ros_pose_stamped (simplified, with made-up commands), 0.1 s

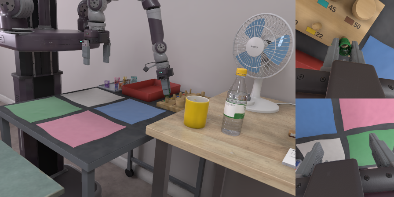R 350 -12 245, 0 0 -100, 0 -100 0, 94. L 481 340 79, 25 9 -96, 34 -94 0, 24. Base. Camera 1158 -701 421, -58 76 -30, 78 62 7
right_pose: {position: {x: 0.3503, y: -0.0123, z: 0.2448}, orientation: {x: 1.000, y: 0.000, z: -0.001, w: 0.001}}
right_gripper: {position: 0.0940}
left_pose: {position: {x: 0.4808, y: 0.3396, z: 0.0792}, orientation: {x: -0.976, y: -0.172, z: -0.131, w: 0.025}}
left_gripper: {position: 0.0244}
base: {forward: 0.0000, left: 0.0000, turn_left: 0.000}

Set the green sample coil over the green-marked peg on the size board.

right_pose: {position: {x: 0.3502, y: -0.0124, z: 0.2448}, orientation: {x: 1.000, y: 0.000, z: 0.000, w: 0.000}}
left_pose: {position: {x: 0.4808, y: 0.3391, z: 0.0730}, orientation: {x: -0.976, y: -0.172, z: -0.131, w: 0.025}}
left_gripper: {position: 0.0219}
base: {forward: 0.0001, left: -0.0001, turn_left: 0.000}
